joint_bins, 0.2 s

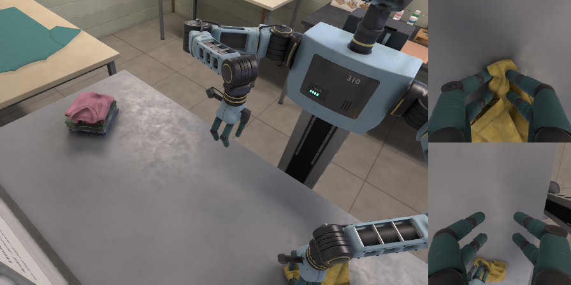R joints 90 51 -77 118 -84 101 67, 407 -171 222, 0 0 -100, -100 0 0, 40, tips 19 -28 131, 19 28 131, -19 28 131, -19 -28 131. L joints 73 40 -89 83 -102 79 -98, 520 203 19, 0 0 -100, -80 -60 0, 17, tips 18 16 131, 19 -17 131, -19 -17 131, -19 18 131. Torso joints 680. Base. Camera 883 108 787, -56 -38 -74, -64 77 9

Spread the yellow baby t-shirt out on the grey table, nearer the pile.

128 128 128 128 128 128 128 92 128 128 128 128 128 128 128 128 128 128 128 128 128 128 128 128 128 128 128 16 128 125 128 128 130 128 128 131 128 128 126 128 128 128 128 128
